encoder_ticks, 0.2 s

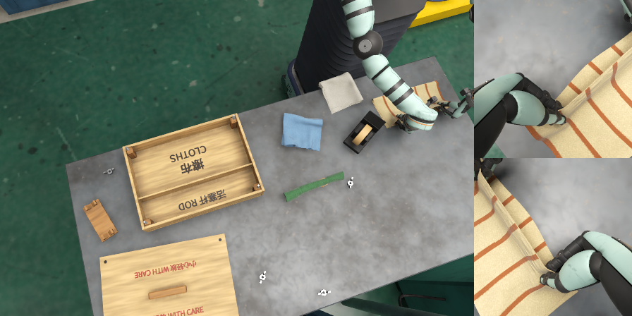R joints 61 12 -36 35 93 -107 46, 502 -91 874, -75 4 -66, 65 28 -71, 0, tips 12 33 104, 17 41 105, 3 40 106. L joints 53 9 -20 45 80 -113 62, 502 78 875, -71 -21 -67, -70 11 71, 0, tips 12 -36 105, 19 -41 105, 2 -41 107. Torso joints 338. Base. Camera 842 -850 2091, -29 10 -95, 31 95 1
2739,2182,1634,2442,3104,832,2573,0,12,33,104,17,41,105,3,40,106,2654,2149,1818,2561,2953,766,2756,0,12,-36,105,19,-41,105,2,-41,107,338,0,0,2048

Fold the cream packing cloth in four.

2751,2176,1639,2407,3103,842,2583,0,15,50,97,16,30,100,4,35,102,2678,2142,1822,2507,2954,778,2732,0,15,-56,98,16,-28,99,4,-32,101,338,0,0,2048
